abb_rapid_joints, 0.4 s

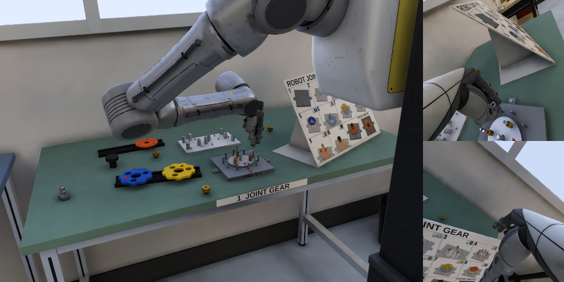R joints 47 89 -38 114 -108 66 -137, 559 -359 353, 0 0 -100, 100 0 0, 104, tips 9 -10 133, 25 112 135, 7 113 135, -11 113 131. L joints 34 47 -69 123 26 -52 33, 499 71 84, 3 -3 -100, -61 79 -4, 4, tips 17 -40 134, 25 -59 135, 7 -62 135, -11 -46 61. Torso joints 881. Base. Camera -458 552 514, 88 -30 -37, -35 -94 -5
T_ROB_R: MoveAbsJ [46.9,88.8,-37.8,114.4,-107.5,65.6,-137.3], vmax, fine, tool0;
T_ROB_R: g_MoveTo 103.7;
T_ROB_R: Set_thumb [8.8,-10.0,133.1];
T_ROB_R: Set_index [24.9,112.3,134.9];
T_ROB_R: Set_middle [6.5,112.7,135.3];
T_ROB_R: Set_ring [-11.4,113.1,131.3];
T_ROB_L: MoveAbsJ [33.7,46.8,-68.8,122.7,25.9,-52.5,33.3], vmax, fine, tool0;
T_ROB_L: g_MoveTo 3.9;
T_ROB_L: Set_thumb [16.9,-40.5,133.9];
T_ROB_L: Set_index [25.2,-58.9,135.4];
T_ROB_L: Set_middle [7.1,-62.3,135.1];
T_ROB_L: Set_ring [-10.7,-45.6,60.6];
Set_torso [881.4];
Set_base [0.0,0.0,0.0];

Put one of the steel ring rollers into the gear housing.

T_ROB_R: MoveAbsJ [47.0,88.7,-37.9,114.3,-107.6,65.6,-137.3], vmax, fine, tool0;
T_ROB_R: Set_thumb [8.8,-9.9,133.1];
T_ROB_R: Set_index [24.9,112.2,134.9];
T_ROB_R: Set_ring [-11.4,113.1,131.4];
T_ROB_L: MoveAbsJ [30.0,45.8,-69.1,122.6,21.4,-51.4,33.8], vmax, fine, tool0;
T_ROB_L: g_MoveTo 0.0;
T_ROB_L: Set_thumb [17.6,-52.7,129.6];
T_ROB_L: Set_index [23.7,-52.3,133.0];
T_ROB_L: Set_middle [6.7,-55.4,132.1];
T_ROB_L: Set_ring [-10.7,-46.3,60.3];
Set_base [-0.2,-0.1,0.0];
